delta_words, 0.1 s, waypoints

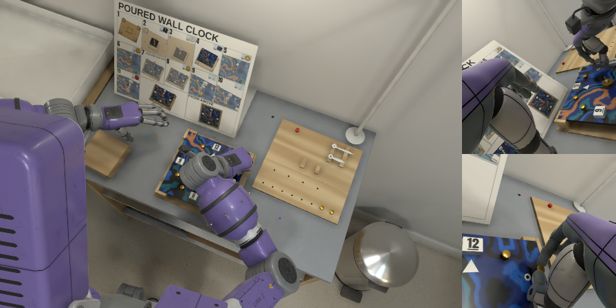R 19 988 368, 5 100 4, 83 -7 55, 1, tips 18 34 106, 19 57 108, 7 44 67, -10 41 60. L -222 894 442, 35 93 12, -88 37 -29, 96, tips 15 9 124, 21 -102 125, 4 -102 125, -12 -103 122. Base. Camera 1033, 0 92 38, 100 0 0

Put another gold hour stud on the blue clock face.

R left 5 down 4 away 2 cw 1 close 1t500501499i500497499m500500500r500500500 L right 1 near 1 tipaway 0t500500500i499500500m500500500r500500500 B500500500
